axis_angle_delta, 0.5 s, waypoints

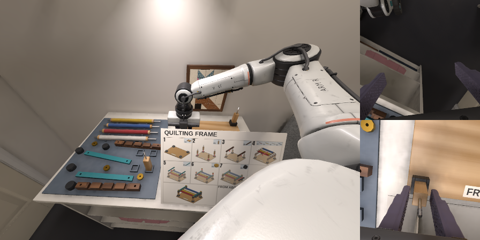R 448 -278 94, 0 0 -100, -61 -79 0, 38. L 320 359 204, 0 0 -100, 0 100 0, 128. Base. Head -34 40. Camera 140 -48 553, 63 -43 -64, -56 -83 0

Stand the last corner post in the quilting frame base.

right position: 1.7 1.6 9.8; rotation: -0.56 -0.83 -0.01 5.3; gripper: 4.4
left position: 0.0 0.0 0.0
base: 0.0 0.0 0.0
head: 0.1 0.0
